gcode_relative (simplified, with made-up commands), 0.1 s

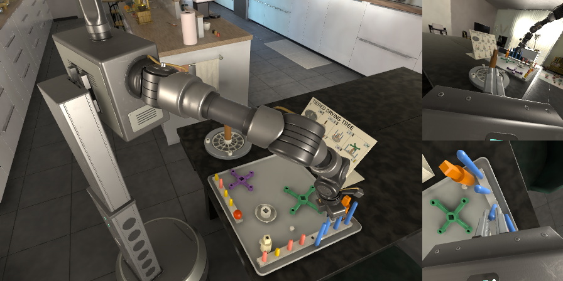R 387 -708 926, 22 -15 -97, -57 -82 0, 13. L 482 209 988, 30 -95 0, -95 -30 0, 0. Base. Camera -272 -827 1753, 52 57 -64, 71 -70 -5

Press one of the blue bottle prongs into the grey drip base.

T1 G91 G1 X0.0 Y0.0 Z0.0 A0.0 B0.0 C0.0 S0.3
T2 G91 G1 X0.0 Y0.0 Z0.0 A0.0 B0.0 C0.0 S0.4
